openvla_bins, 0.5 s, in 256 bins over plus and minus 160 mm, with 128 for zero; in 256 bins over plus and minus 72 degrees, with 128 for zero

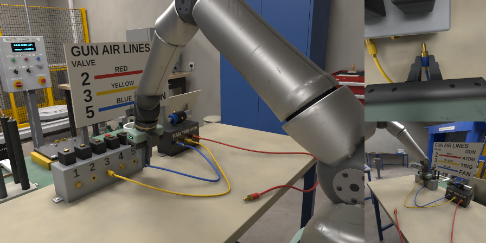R -121 131 890, -10 92 38, 67 -22 70, 14. Camera 411, -4 -96 -26

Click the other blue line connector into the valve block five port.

124 129 132 128 129 127 0
